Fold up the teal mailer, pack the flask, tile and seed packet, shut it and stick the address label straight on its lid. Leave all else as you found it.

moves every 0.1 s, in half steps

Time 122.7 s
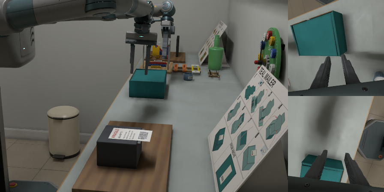C517 R496590615494600501400494503050e462511539 L527588703494588453511547588030e448534753

R506476341499504506500 L467458643
R505476339499504506500 L470460635
R505476339499504506500 L477472595
R503478339499502506500e448502405
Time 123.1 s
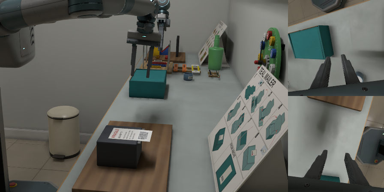C517 R498586588491600501401491505050e453511518 L523581726494588453511547587030e442532760

R505484339499502506500e447504414 Le503492495
R505488339499502506500e448508421
R505494339499504506500e449512427 L498496498
R505498339499504506500
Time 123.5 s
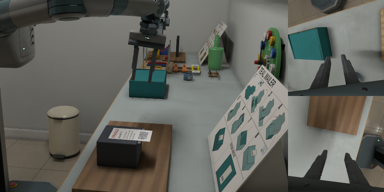C517 R499584561488599502401488506050e443512503 L522581728494588454511547588030e441530761

R505502339
R505504339499502504500
R503504339499502506500
R505504339499504506500e468512467
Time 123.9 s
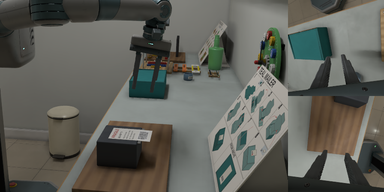C517 R500585533484599502402484508050e435515492 L522581728494588454511547588030e441530761

R506502341
R506502341499504504500
R506502341499502504500
R504504341499502506500
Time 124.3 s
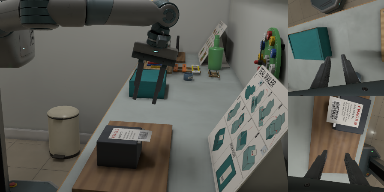C517 R502586506481598503402481510050e430517488 L522581728494588454511547588030e441530761

R506508345499502504500
R504518357499502504500
R504542392498502502500
R501564431
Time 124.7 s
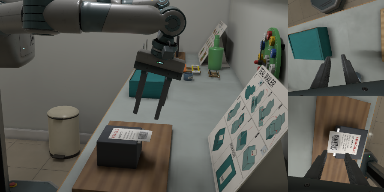C517 R503589481478597504403478511050e432521489 L522581728494588454511547588030e441530761

R500556465
R500532488496500501500
L496498501
hold
